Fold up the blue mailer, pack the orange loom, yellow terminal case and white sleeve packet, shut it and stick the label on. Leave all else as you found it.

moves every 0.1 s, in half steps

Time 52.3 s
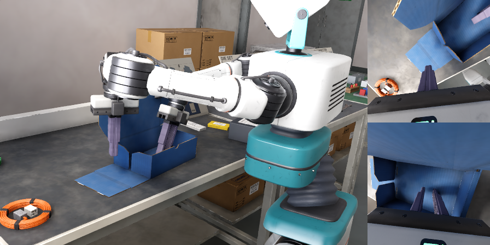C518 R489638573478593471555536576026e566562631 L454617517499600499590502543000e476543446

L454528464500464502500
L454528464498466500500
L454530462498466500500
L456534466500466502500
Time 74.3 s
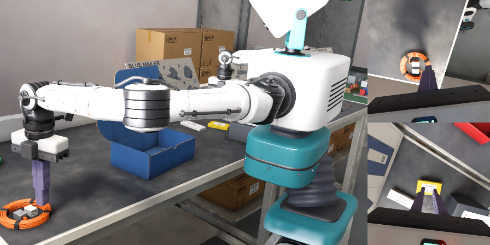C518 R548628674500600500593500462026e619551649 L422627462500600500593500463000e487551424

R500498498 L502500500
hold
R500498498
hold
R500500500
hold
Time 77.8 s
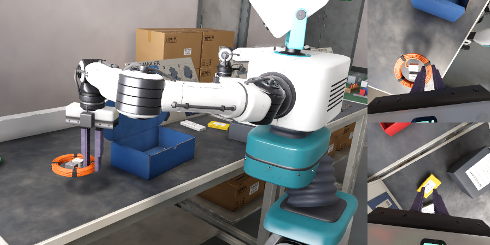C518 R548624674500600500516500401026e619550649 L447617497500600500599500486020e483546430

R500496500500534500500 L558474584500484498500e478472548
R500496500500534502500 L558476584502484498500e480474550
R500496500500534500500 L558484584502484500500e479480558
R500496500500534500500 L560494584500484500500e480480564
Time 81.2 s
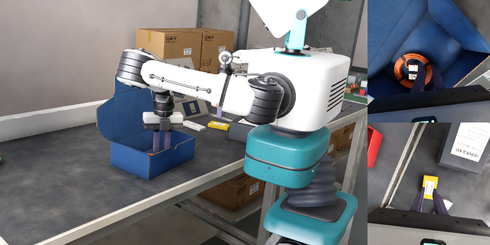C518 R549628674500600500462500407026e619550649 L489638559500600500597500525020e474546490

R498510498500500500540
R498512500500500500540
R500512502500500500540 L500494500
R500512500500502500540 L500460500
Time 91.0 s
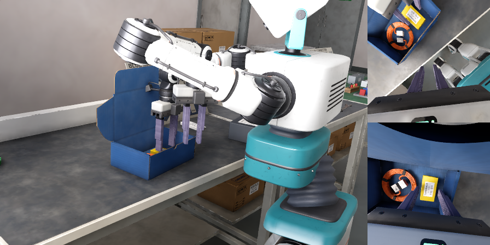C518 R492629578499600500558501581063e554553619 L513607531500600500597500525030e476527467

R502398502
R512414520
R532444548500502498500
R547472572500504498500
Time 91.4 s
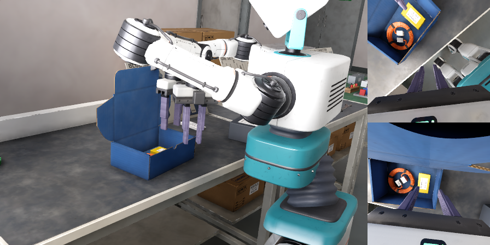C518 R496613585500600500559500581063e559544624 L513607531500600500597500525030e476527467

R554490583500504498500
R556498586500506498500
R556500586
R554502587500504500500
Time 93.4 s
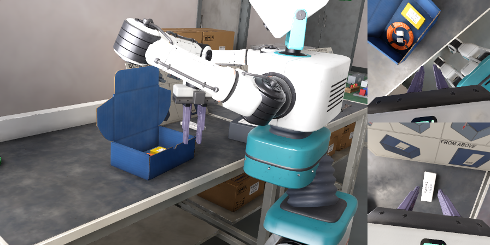C518 R519628668500600500570500571063e590554645 L513607531500600500597500525030e476527467

hold
hold
hold
R498498500
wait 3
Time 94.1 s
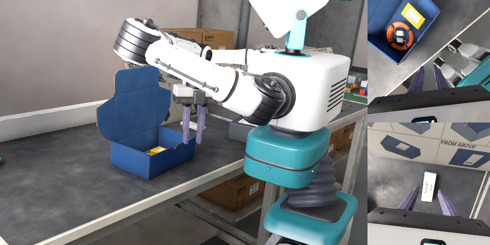C518 R518628668500600500570500571063e590554645 L513607531500600500597500525030e476527467

R500512498500500500518
R500522498
R500526498
R500526498
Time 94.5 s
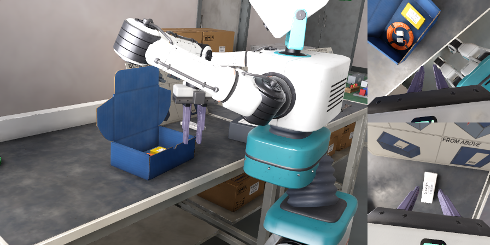C518 R518632667500600500570500571073e589556645 L513607531500600500597500525030e476527467

R500528498
R500530500
R500526500
R500518500
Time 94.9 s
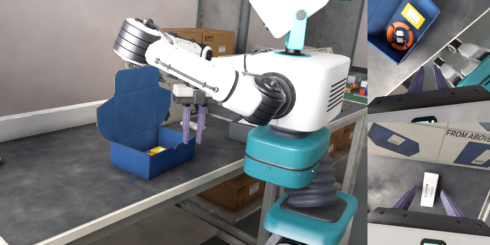C518 R518638667500600500570500572081e589558645 L513607531500600500597500525030e476527467

R500510500
hold
hold
hold
R502500500500500500460
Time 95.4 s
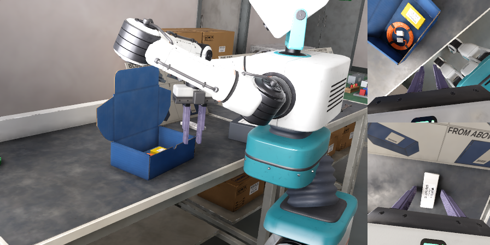C518 R518639667500600500570500572081e589559645 L513607531500600500597500525030e476527467

R502500500500500500460
R500500500500500500460
hold
R500500500500500500469
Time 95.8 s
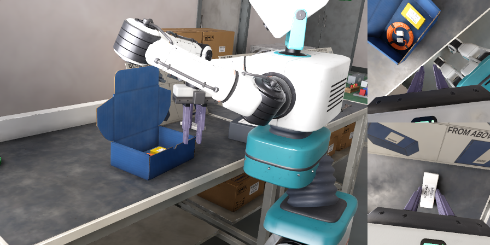C518 R518639667500600500570500572044e589559645 L513607531500600500597500525030e476527467

R500500500
hold
hold
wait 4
R499478494e502480502
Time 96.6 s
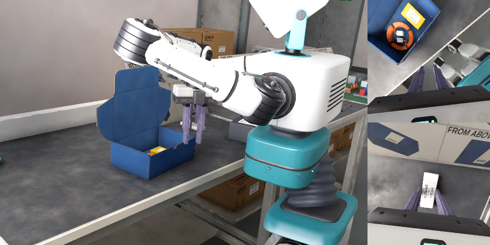C518 R518639667500600500570500571044e589559645 L513607531500600500597500525030e476527467

R498440484
R497426461500498500500
R495442429500496500500
R493462410500496498500
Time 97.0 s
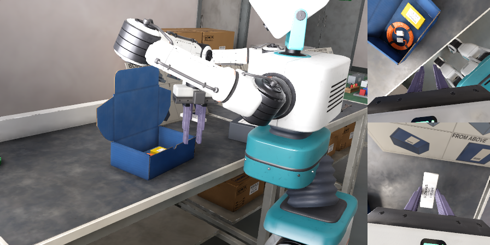C518 R518626658499600501569500573044e592552646 L513607531500600500597500525030e476527467

R490468404498496498500
R490470402498496500500
R490468404498496500500
R492470404498496500500
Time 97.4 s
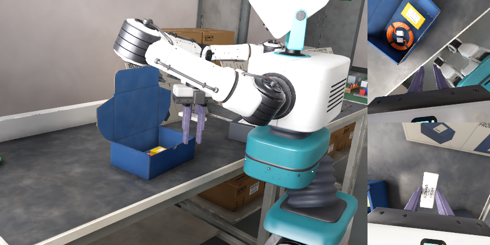C518 R516619637500600501567499575044e591548645 L513607531500600500597500525030e476527467

R490470404498496500500
R490470404498494500500
R492470402
R492470402498496500500e464476481
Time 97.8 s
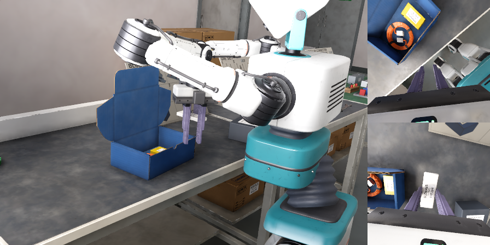C518 R514613616500600500564500577044e584545642 L513607531500600500597500525030e476527467

R490468404500494500500e459472477
R484474405e451480472
R473482410498496500500e444486465
R456498420498494500500
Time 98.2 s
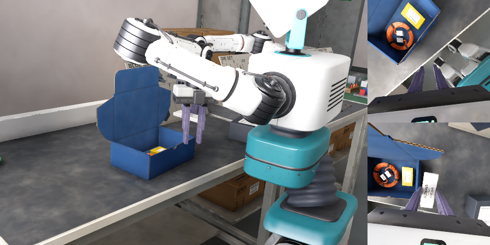C518 R511607595500600500561500579044e574540635 L513607531500600500597500525030e476527467

R436514431
R423526440500496500500
R420530444500494502500 L500500500
R439522458
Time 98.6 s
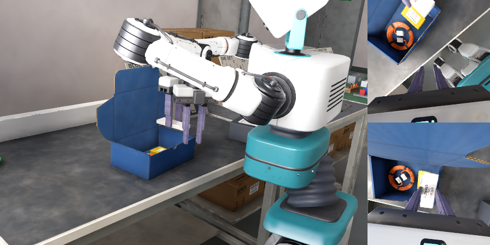C518 R495611580501600500558499581044e557543622 L513607531500600500597500525030e476527467

R470510482
hold
R500500502
hold
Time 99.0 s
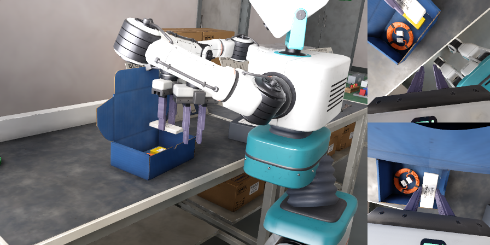C518 R491613578499600500558500581044e555543619 L513607531500600500597500525030e476527467

R500520500
R500554502
R500580500
R500586500
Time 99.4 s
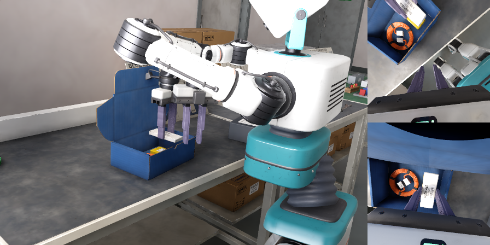C518 R491623578500600500558500581044e554549619 L513607531500600500597500525030e476527467

R500572500500500500500
R500544500
R500520500
hold
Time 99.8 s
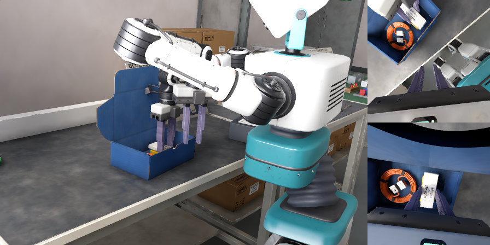C518 R491634578500600500558500581044e553555619 L513607531500600500597500525030e476527467

R500502500
hold
hold
R500500500500500500516 L500500500500500500470
hold
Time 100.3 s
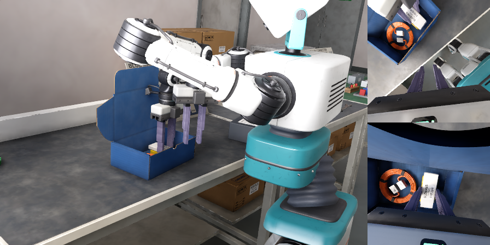C518 R491634578500600500558500581044e553555619 L513607531500600500597500525027e476527467

hold
hold
hold
hold
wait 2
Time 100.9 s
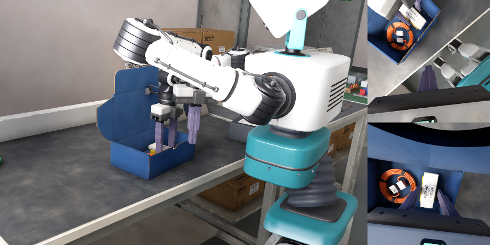C518 R491634578500600500558500581060e553555619 L513607531500600500597500525000e476527467

R500474500
R500430500
R505402505500502500500e509444505 L486482514502508502500
R513400512500504500500e517442510 L461454537503522508500
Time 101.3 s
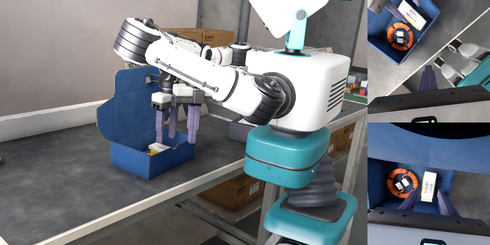C518 R492621578500600500558500581060e554548620 L512606532499600500597501523000e476526467

R529418528498514500500 L445434556502530512500
R552444549496526500500 L442428561502534512500
R568464565496534500500 L440426561502534512500
R572470568496536498500 L440426561502534514500e512474530
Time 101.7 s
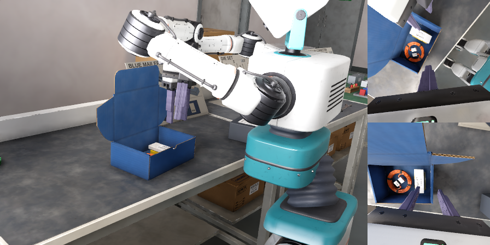C518 R502608588499600498572502570060e566540630 L499590545491600503600509498000e478522472

R572468568494538497500 L440428561502534514500e514474532
R574470570494538497500 L440428561502534514500e514480532
R574470570496536498500 L440428561504534515500e514484534
R574470570496536498500 L440428561504534515500e514484534
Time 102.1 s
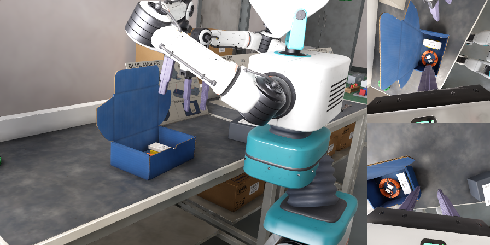C518 R518601604499600495588504547060e586538641 L485574558483598508594519473000e481518480

R570470569496536500500 L440428561502534514500e515484538
R564472567496536500500 L442426561502534514500e519484541
R529476556496538498500 L440440563504532513500e517490542
R477486541494538497500 L434464562505526511500e514500546
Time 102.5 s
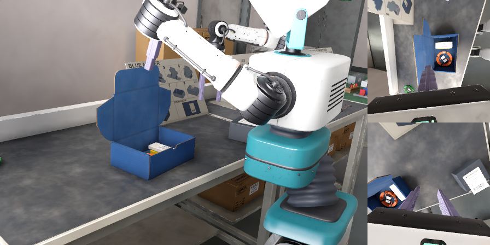C518 R530594618496600492598505520060e603538646 L473559572477596515582527450000e485515489

R430494527496536498500 L444486547503516508500
R405500520496536498500 L471500523
R395500517498536500500
R393500517498536502500 L500500500
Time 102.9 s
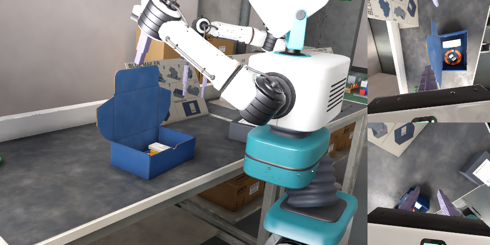C518 R511593623496599489600503491060e588537642 L465557578475595518578531445000e486516494

R391500517498536502500e413492457
R391502519498538502500
R416500514500528502500
R459502505500512502500
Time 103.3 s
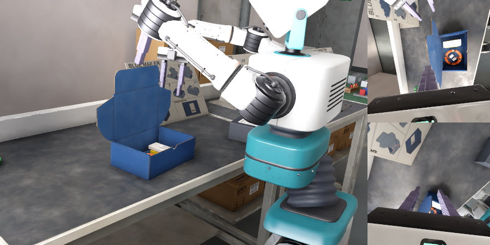C518 R490594626494599488594502466060e569537631 L465557578475595518578531445000e486515494

hold
hold
R500500500502500502500
R498500500
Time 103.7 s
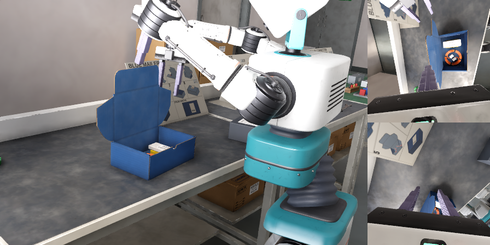C518 R489594626492599489594503465060e568537631 L465557578475595518578531445000e486515494

hold
L500506500
L498514498
L500520496
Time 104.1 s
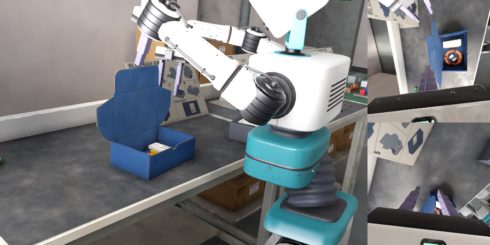C518 R489594626492599489594504465060e568537631 L465558578475595518578531445000e485516494

L503520494
L509516493
L515508490
L520510486
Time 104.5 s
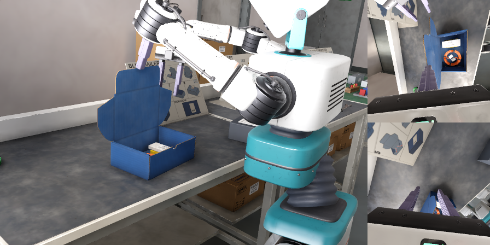C518 R489593626492599489594504465060e568537631 L467561576474595518578532445000e484517491

L520510484
L524512483
L531514478
L533520476
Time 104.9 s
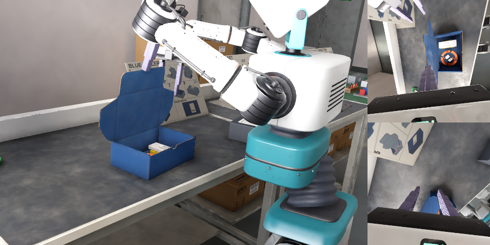C518 R489593626492599489594504465060e568537631 L472561572474595519577532446000e483516487

L533526476e495500477
L531536478e494502481
L525546481e492510485
L518558488e489516491
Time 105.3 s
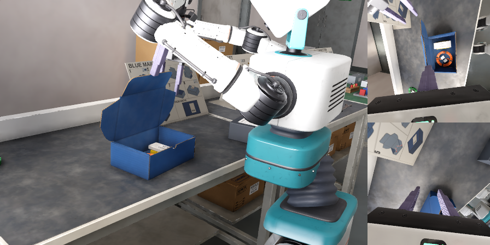C518 R489593626492599489594504465060e568537631 L480565567473594519577533446000e483516482

L509562493
L506556497
L504552497
L502550498
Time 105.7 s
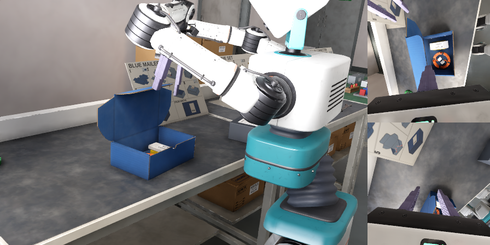C518 R489593626492599489594504465060e568537631 L481576566474595518578532445000e480520481

L498550500
L494548503
L489546507
L485544510
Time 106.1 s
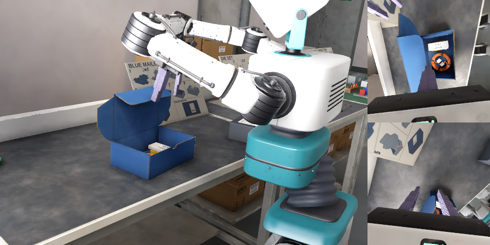C518 R489593626492599489594504465060e568537631 L481586566475595518578531445000e478525481

L482544512e495514509
L480542514
L476536517
L489510507
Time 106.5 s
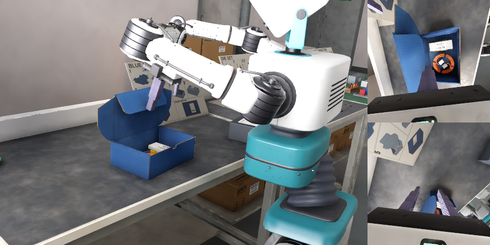C518 R489593626492599489594504465060e568537631 L476595569475595518578531445000e477528484

L518468486
L533432476
L529418479
L512414483e518460486
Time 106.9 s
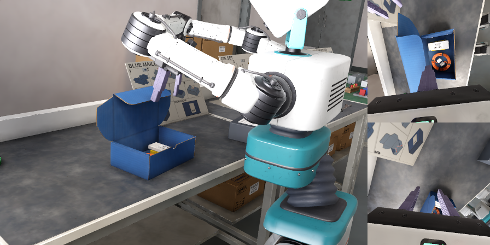C518 R489593626492599489594504465060e568537631 L481583566474595518578531445000e478523481

L498416482e516464482
L482430467e508478469
L462454447e499496447
L462476451e496504449
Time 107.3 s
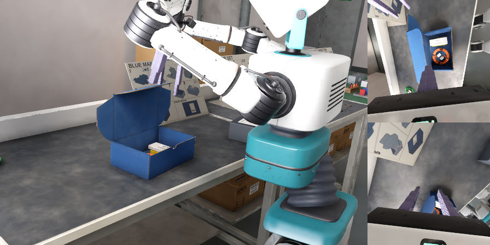C518 R489594626492599489594504465060e568537631 L477568558475595518578531445000e480518473

L481492475
hold
hold
hold
